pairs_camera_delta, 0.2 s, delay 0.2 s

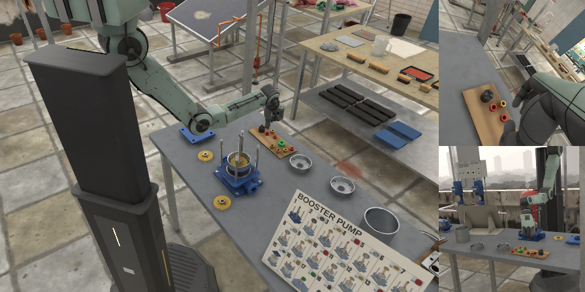R 253 -105 1568, 2 80 60, 47 -54 70, 17, tips 22 31 128, 23 81 131, 8 52 90, -13 48 79. Base. Camera 1049, 0 -76 -65

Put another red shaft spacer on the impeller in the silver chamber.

position x=+22 y=+6 z=+49 rotation rx=-1.0 ry=-3.5 rz=-8.0 grip=+1 thumb thumb_x=+0 thumb_y=+0 thumb_z=+0 index index_x=-1 index_y=+0 index_z=-1 middle middle_x=+0 middle_y=+0 middle_z=+0 ring ring_x=+0 ring_y=+0 ring_z=+0 | base forward=+0 left=+0 turn_left=+0.0
